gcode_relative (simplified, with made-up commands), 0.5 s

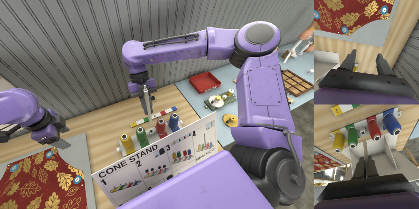R 387 -118 208, -53 3 -85, -11 -99 4, 11. L 430 208 172, 0 0 -100, 100 0 0, 59. Base. Head -25 54. Camera 116 -31 636, 53 -25 -81, -42 -91 0

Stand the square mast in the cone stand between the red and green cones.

T1 G91 G1 X-2.2 Y1.2 Z-35.6 A1.0 B-0.3 C3.1 S0.3
